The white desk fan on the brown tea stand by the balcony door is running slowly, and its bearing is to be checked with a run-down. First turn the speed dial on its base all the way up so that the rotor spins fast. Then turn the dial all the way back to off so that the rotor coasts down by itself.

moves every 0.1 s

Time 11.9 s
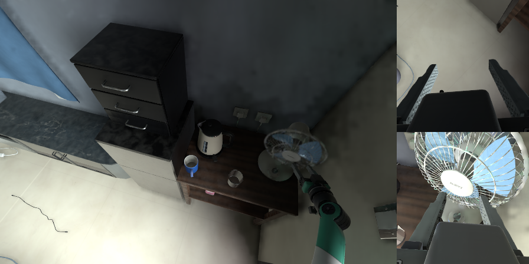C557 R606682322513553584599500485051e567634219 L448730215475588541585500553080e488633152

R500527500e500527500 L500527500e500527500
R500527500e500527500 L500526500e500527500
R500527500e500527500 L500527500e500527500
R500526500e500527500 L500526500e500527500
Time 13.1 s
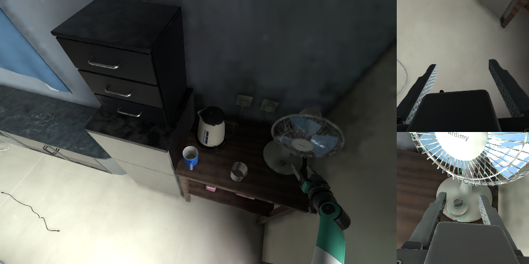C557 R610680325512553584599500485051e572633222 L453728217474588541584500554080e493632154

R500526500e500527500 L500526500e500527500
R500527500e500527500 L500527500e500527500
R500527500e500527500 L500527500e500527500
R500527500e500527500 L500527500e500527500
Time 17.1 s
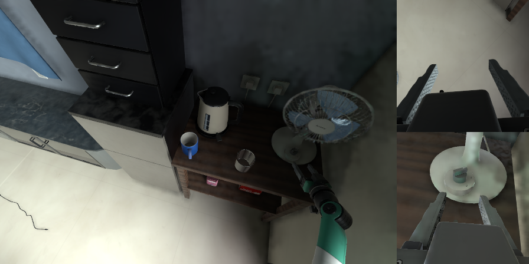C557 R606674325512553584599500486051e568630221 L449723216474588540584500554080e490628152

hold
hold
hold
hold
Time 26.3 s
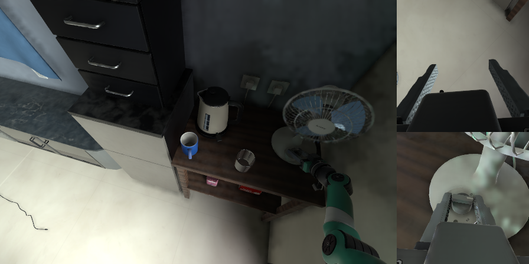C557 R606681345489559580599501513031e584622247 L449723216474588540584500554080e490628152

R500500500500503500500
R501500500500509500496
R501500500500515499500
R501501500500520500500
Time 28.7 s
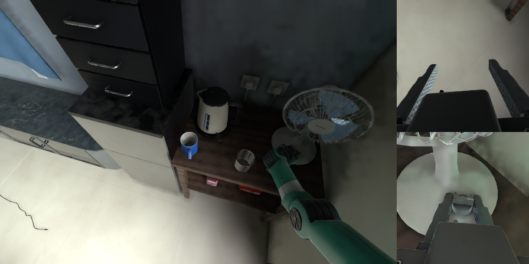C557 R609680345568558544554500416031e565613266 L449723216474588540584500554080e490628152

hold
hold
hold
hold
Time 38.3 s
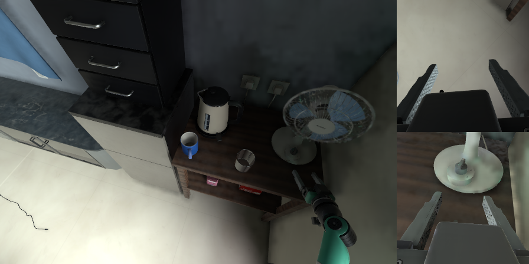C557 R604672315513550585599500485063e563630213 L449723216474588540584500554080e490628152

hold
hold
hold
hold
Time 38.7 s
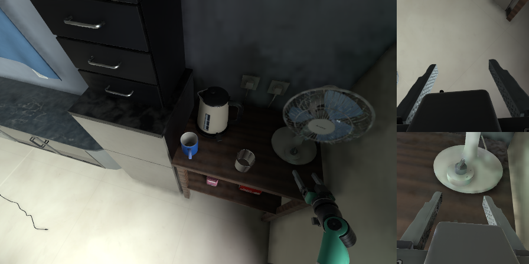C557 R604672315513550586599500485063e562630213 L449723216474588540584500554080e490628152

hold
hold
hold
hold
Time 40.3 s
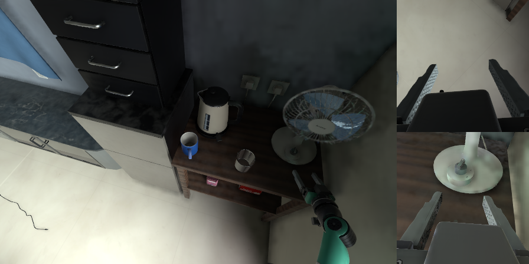C557 R604672315513550586599500485063e562630213 L449723216474588540584500554080e490628152

hold
hold
hold
hold
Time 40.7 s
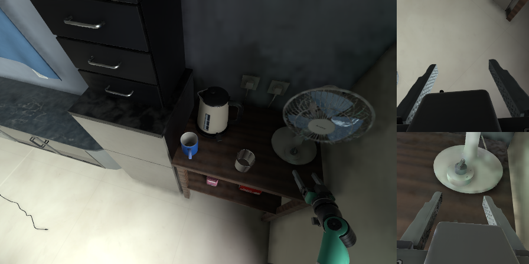C557 R604672315513550586599500485063e562630213 L449723216474588540584500554080e490628152

hold
hold
hold
hold
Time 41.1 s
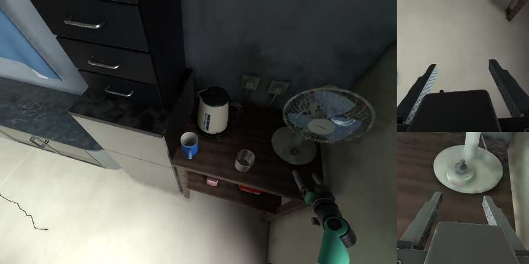C557 R604672315513550586599500485063e562630213 L449723216474588540584500554080e490628152

hold
hold
hold
hold
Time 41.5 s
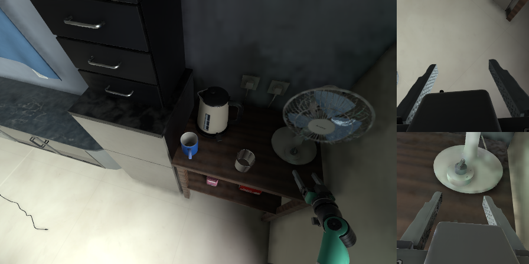C557 R604672315513550586599500485063e562630213 L449723216474588540584500554080e490628152

hold
hold
hold
hold
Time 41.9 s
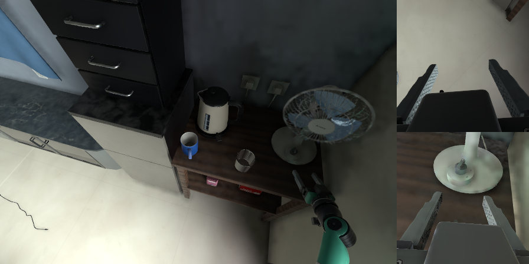C557 R604672315513550586599500485063e562630213 L449723216474588540584500554080e490628152

done
